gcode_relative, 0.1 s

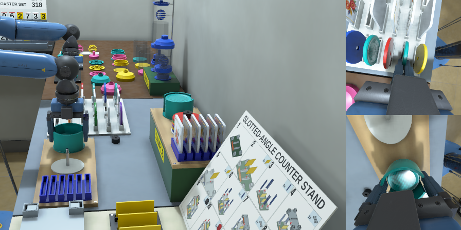R 411 -228 38, 0 0 -100, -100 4 0, 94. L 410 197 63, 0 -50 -87, -100 0 0, 8. Base. Camera 463 -1539 630, 19 91 -37, 98 -19 5

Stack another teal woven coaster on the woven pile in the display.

T1 G91 G1 X-0.1 Y0.0 Z1.6
T2 G91 G1 X0.1 Y0.0 Z0.6 A0.0 B0.0 C0.0 S0.0
